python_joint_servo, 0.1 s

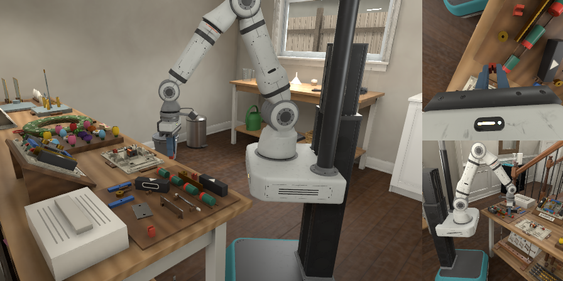R joints -12 17 127 0 35 18, 454 84 76, 1 1 -100, 12 99 1, 15. Torso joints 406. Base. Camera 257 1040 459, 5 -94 -33, -100 -6 0
arm.servo_j([-0.207, 0.303, 2.218, 0.008, 0.614, 0.322])
arm.gripper.move(0.015)
torso.move(0.406)
base.move(0.000, 0.000, 0.000)

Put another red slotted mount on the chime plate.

arm.servo_j([-0.112, 0.338, 2.091, -0.001, 0.713, 0.064])
arm.gripper.move(0.000)
